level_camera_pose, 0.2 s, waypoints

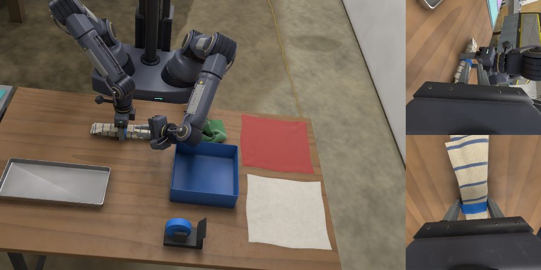R -156 1229 1140, 0 100 0, 3 0 100, 62. L -87 1133 1058, -75 48 45, -25 -84 49, 17. Base. Camera 1248, 9 73 68, 99 -12 0
R461807535500600500503500600062 L478783514425548545475416549017 B500500500

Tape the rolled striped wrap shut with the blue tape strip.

R461807535500600500503500600058
